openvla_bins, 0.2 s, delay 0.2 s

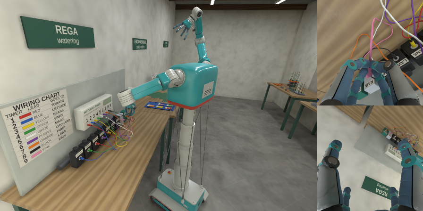R 186 -651 1417, -66 64 40, -39 17 -90, 126, tips 0 -73 123, 72 0 123, 0 72 123, -72 0 123. L -251 80 1364, -15 90 40, -22 37 -91, 7, tips 0 6 121, 8 0 122, 0 -15 123, -13 0 123. Base. Camera 777, 5 -93 -36

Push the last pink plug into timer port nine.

128 128 128 128 128 128 255 128 128 128 128 128 128 128 128 128 128 128 128 110 114 136 141 77 114 0 128 128 128 128 128 128 128 128 128 128 128 128 128 128 128
